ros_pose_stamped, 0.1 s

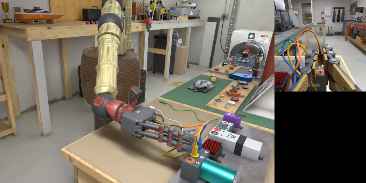R 849 -523 125, 100 9 -2, 9 -100 3, 10. Base. Camera 1047 -957 418, -60 72 -35, 75 65 4
pose: {position: {x: 0.8486, y: -0.5229, z: 0.1245}, orientation: {x: -0.714, y: -0.041, z: -0.699, w: 0.021}}
gripper: {position: 0.0099}
base: {forward: 0.0000, left: 0.0000, turn_left: 0.000}

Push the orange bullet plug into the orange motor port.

pose: {position: {x: 0.8487, y: -0.5219, z: 0.1214}, orientation: {x: -0.707, y: -0.041, z: -0.705, w: 0.017}}
gripper: {position: 0.0000}
